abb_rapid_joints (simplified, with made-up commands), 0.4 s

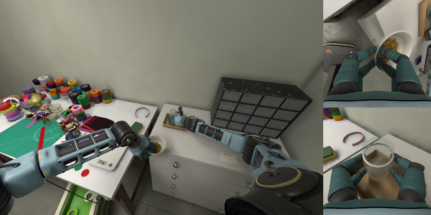R joints 27 53 -45 72 5 -11 149, 652 -419 51, 90 0 -44, 0 -100 0, 51, tips 18 -32 130, 19 35 131, -19 36 131, -19 -31 131. L joints 82 4 -100 80 -98 54 3, 457 -146 107, 10 -39 -91, 23 -89 40, 0, tips 19 8 130, 19 -7 130, -19 -7 131, -19 8 131. Torso joints 730. Camera 130 -44 642, 69 -37 -62, -48 -88 0
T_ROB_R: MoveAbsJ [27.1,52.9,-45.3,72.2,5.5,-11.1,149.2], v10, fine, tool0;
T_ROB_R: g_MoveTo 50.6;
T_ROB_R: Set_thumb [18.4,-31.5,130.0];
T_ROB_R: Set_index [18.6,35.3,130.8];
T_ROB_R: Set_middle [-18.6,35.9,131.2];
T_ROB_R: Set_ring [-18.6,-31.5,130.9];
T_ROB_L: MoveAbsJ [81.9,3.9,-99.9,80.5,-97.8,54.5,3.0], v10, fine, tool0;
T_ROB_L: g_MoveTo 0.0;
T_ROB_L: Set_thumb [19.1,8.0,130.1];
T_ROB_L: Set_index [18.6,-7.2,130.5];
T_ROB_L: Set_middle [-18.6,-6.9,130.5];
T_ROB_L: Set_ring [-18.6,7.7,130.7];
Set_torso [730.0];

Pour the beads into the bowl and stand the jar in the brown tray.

T_ROB_R: MoveAbsJ [27.0,53.3,-45.3,72.8,5.7,-11.4,149.3], v10, fine, tool0;
T_ROB_R: g_MoveTo 63.6;
T_ROB_R: Set_thumb [18.5,-40.2,130.2];
T_ROB_R: Set_index [18.6,43.9,131.0];
T_ROB_R: Set_middle [-18.6,44.4,131.4];
T_ROB_R: Set_ring [-18.6,-40.3,130.9];
T_ROB_L: MoveAbsJ [81.9,3.9,-99.9,80.6,-97.8,54.4,3.0], v10, fine, tool0;
T_ROB_L: Set_thumb [20.4,-10.1,120.1];
T_ROB_L: Set_index [16.6,20.9,112.4];
T_ROB_L: Set_middle [-20.6,21.0,112.5];
T_ROB_L: Set_ring [-20.6,-21.3,111.7];
